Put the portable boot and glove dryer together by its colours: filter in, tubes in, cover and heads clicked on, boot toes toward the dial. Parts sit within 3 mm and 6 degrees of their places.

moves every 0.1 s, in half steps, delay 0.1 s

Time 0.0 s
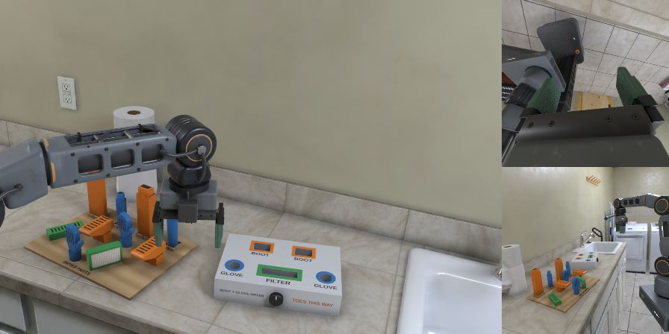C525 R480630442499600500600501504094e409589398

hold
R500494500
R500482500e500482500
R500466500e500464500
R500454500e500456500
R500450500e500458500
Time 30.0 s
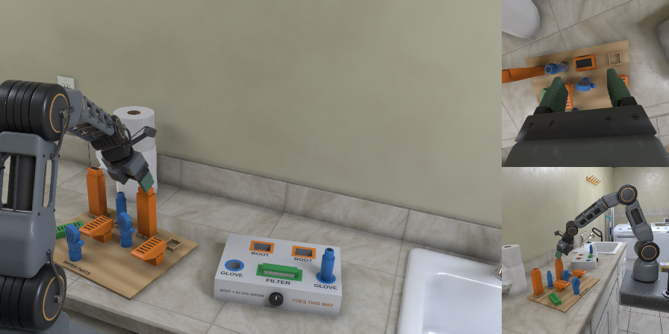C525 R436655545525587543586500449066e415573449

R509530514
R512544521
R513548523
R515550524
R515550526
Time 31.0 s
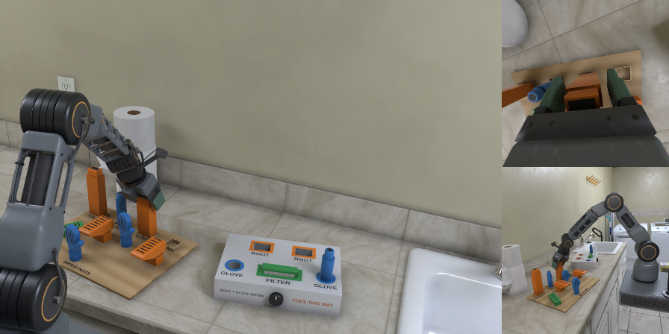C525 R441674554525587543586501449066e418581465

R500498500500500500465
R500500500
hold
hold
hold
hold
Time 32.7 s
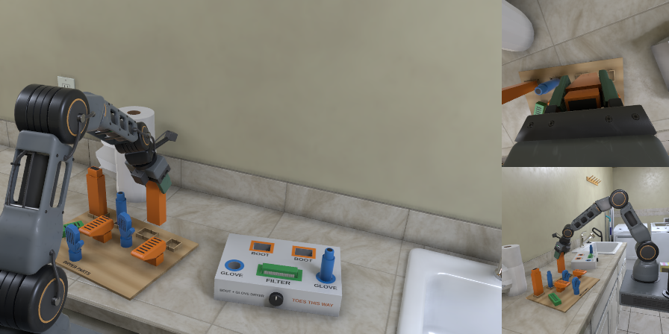C525 R453658550523587544588501453043e423576455

R615486467498488498500
R617490467498488498500
R617492467500488500500
R617494467500488500500
R617492467500486498500
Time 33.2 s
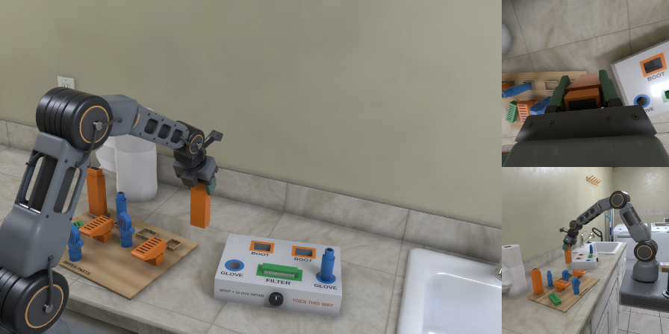C525 R485655542517587547593501463043e435579454

R615492467500486498500
R615492467500488498500
R618494465498488498500
R617494467498488500500
R613494467500488500500
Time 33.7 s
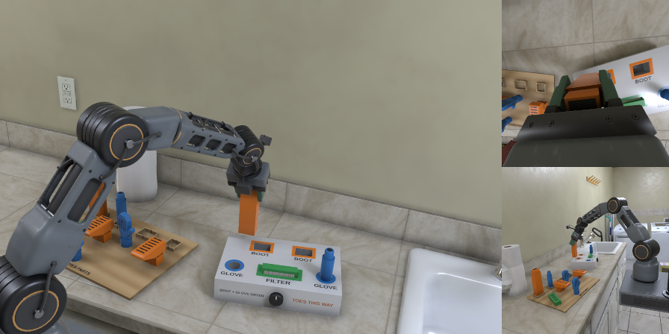C525 R517653532512587548597501475043e452588455

R609496468500490498500
R602502470500490498500
R591510476500492500500
R563514483500494500500
R535516491
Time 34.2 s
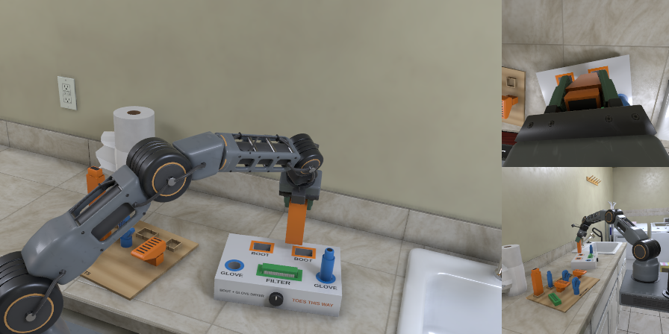C525 R544654525507587549599501484043e469606456

R513512497
R504508501
R500504500
hold
hold
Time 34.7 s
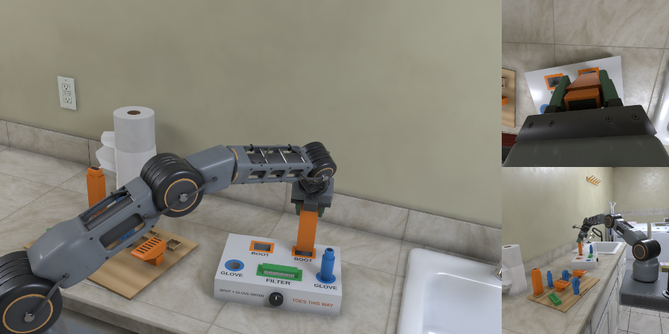C525 R547656524507587549599500485043e471608456

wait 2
R500500502
R500504502
R500506502502500498500
R500506502
R500504502
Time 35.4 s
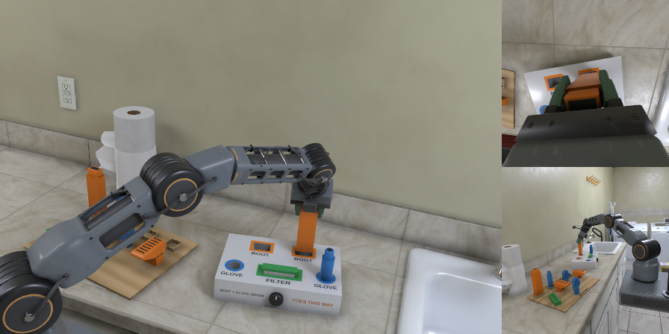C525 R547657524508586550599500485043e471608456

R500508502
R500508500
R500508500
R500506500
R500508500
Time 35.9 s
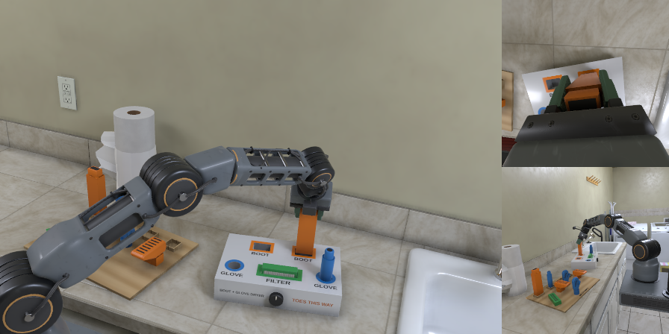C525 R547659524508586550599500485043e471608456

R498508500
R500508500
R500508500
R500510500
R500510500
